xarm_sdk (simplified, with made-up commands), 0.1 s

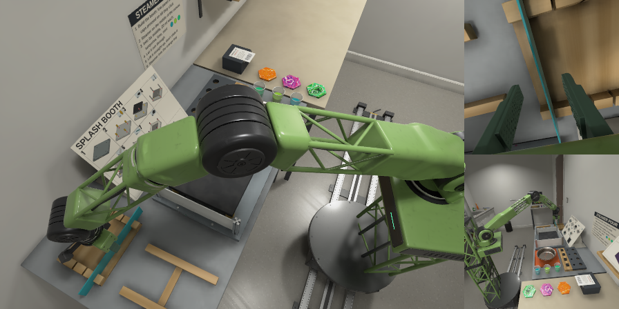R 1039 299 79, 1 0 -100, 95 -31 1, 53. Base. Camera 646 458 938, 5 -53 -84, -99 -12 2
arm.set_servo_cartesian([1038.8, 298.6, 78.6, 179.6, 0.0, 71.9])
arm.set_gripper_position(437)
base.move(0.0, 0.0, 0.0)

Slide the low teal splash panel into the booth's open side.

arm.set_servo_cartesian([1038.8, 298.6, 65.6, 179.6, 0.0, 72.5])
arm.set_gripper_position(147)
base.move(0.0, 0.1, 0.0)
